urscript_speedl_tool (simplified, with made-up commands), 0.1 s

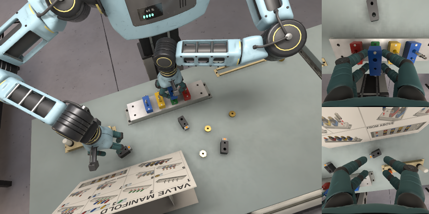R -251 593 153, 0 100 0, -99 0 -12, 35, tips 18 -25 131, 19 25 131, -19 25 131, -19 -25 131. L -47 655 387, 0 100 0, -96 0 -27, 23, tips 19 18 130, 19 -20 131, -19 -20 131, -19 19 131. Base. Camera 763, -12 89 43, 99 14 0

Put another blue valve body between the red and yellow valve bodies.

right: speedl(in_tool([0.000, 0.000, 0.000, 0.00, 0.00, 0.00]), a=5)
right: rq_move(176)
right: set_thumb([0.000, 0.000, 0.000])
right: set_index([0.000, 0.000, 0.000])
right: set_middle([0.000, 0.000, 0.000])
right: set_ring([0.000, 0.000, 0.000])
left: speedl(in_tool([0.002, -0.009, 0.029, 0.00, 0.00, 0.00]), a=5)
left: rq_move(237)
left: set_thumb([0.000, 0.000, 0.000])
left: set_index([0.000, 0.000, 0.000])
left: set_middle([0.000, 0.000, 0.000])
left: set_ring([0.000, 0.000, 0.000])
set_base([0.000, 0.000, 0.00])
